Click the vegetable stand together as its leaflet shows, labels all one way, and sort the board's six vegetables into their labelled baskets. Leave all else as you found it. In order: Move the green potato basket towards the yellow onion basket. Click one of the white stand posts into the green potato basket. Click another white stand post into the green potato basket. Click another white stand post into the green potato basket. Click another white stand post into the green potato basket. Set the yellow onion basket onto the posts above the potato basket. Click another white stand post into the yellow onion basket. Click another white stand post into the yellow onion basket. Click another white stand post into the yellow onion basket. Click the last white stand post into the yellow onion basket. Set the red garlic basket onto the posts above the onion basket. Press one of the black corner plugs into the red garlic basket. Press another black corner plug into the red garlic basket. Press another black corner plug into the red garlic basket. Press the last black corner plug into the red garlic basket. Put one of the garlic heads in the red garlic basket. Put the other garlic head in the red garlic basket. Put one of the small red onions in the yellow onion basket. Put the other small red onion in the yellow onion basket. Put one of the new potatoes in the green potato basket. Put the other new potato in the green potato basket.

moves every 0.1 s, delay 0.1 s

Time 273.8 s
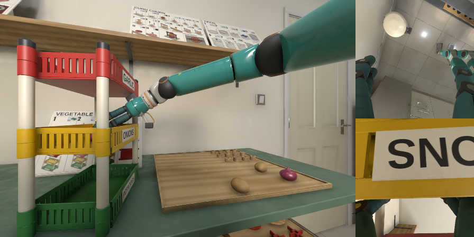C500 R442506352414550494507500400065t500458645i512541647m488541646e560467323 L375496171500600500581500558126t500575645i512426647m488426647e417454111 E464500

R518482497500500512500
R522481497500500509500
R527482497499500505500
R533484499
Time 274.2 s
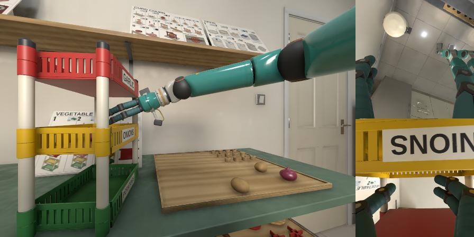C500 R454497351408538495506500400065t500458645i512541647m488541646e574468322 L375496171500600500581500558126t500575645i512426647m488426647e417454111 E464500

R539489500500499499500
R545492502500499497500
R548495503500500496500
R551502504500500492500
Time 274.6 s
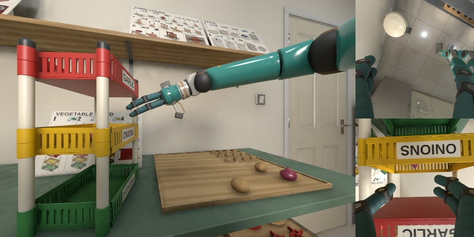C500 R471494352409541495506500400065t500458645i512541647m488541646e589465316 L375496171500600500581500558126t500575645i512426647m488426647e417454111 E464500

R554510504500499488500
R557515505501500486500
R559518506501500484500
R560519506500500483500
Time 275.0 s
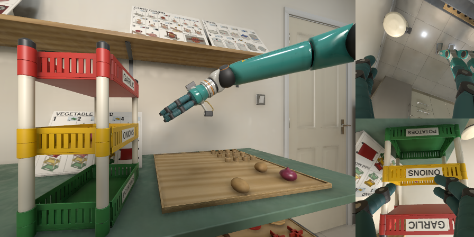C500 R499502354421561495506501400065t500458645i512541647m488541646e601461308 L375496171500600500581500558126t500575645i512426647m488426647e417454111 E464500

R561519507500500483500
R560519506501500483500
R560519506501499483500
R560519506501499483500
